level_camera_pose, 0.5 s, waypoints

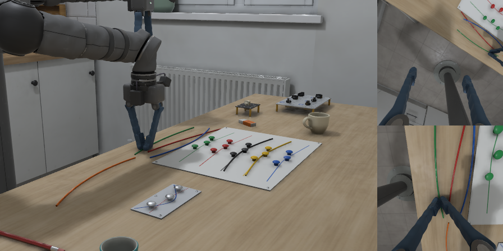R -112 353 1093, 0 100 0, 92 0 -40, 0. L -141 132 1396, 0 100 0, -19 0 -98, 124. Camera 1165, 0 26 96, 100 -1 0
R472588523500600500592500460000 L465533599500600500481500402124

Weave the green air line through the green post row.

R473578525500600500590500456000
